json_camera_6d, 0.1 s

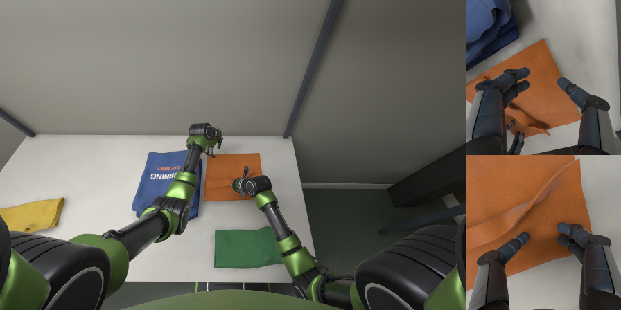R 62 157 931, 17 21 96, 98 8 -19, 43, tips 0 -31 146, 12 30 147, -12 30 146. L -92 -23 994, 0 54 84, 53 -71 46, 44, tips 0 31 146, 12 -30 147, -12 -29 146. Base. Head 0 57. Camera 1705, 0 -54 -84
{"right": {"position": [0.062, 0.157, 0.931], "rotation": [0.118, -0.974, 0.193, 0.979, 0.081, -0.188], "gripper": 0.043, "thumb": [0.000, -0.031, 0.146], "index": [0.012, 0.030, 0.147], "middle": [-0.012, 0.030, 0.146]}, "left": {"position": [-0.092, -0.023, 0.994], "rotation": [-0.846, -0.450, 0.287, 0.534, -0.712, 0.455], "gripper": 0.044, "thumb": [0.000, 0.031, 0.146], "index": [0.012, -0.030, 0.147], "middle": [-0.012, -0.029, 0.146]}, "base": [0.000, 0.000, 0.000], "head": [0.001, 1.000]}

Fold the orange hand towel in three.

{"right": {"position": [0.062, 0.141, 0.941], "rotation": [0.118, -0.974, 0.193, 0.979, 0.082, -0.186], "gripper": 0.043, "thumb": [0.000, -0.031, 0.146], "index": [0.012, 0.030, 0.147], "middle": [-0.012, 0.030, 0.146]}, "left": {"position": [-0.092, -0.023, 0.994], "rotation": [-0.846, -0.450, 0.287, 0.534, -0.712, 0.456], "gripper": 0.044, "thumb": [0.000, 0.031, 0.146], "index": [0.012, -0.031, 0.147], "middle": [-0.012, -0.030, 0.146]}, "base": [0.000, 0.000, 0.000], "head": [0.000, 1.000]}
